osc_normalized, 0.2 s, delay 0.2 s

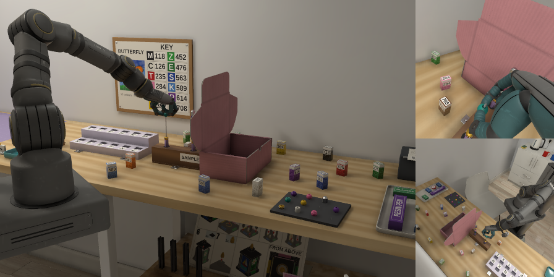R 521 253 156, 31 30 -90, 69 -73 0, 4, tips 15 26 90, 16 48 91, 6 38 53. Base. Camera -170 -1005 498, 54 80 -28, 83 -56 -1

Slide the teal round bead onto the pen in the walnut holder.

[-0.001, 0.001, -0.120, 0.000, 0.000, 0.000, 1.00, 0.000, 0.000, 0.000, 0.000, 0.000, 0.000, 0.000, 0.000, 0.000, 0.000, 0.000, 0.000]
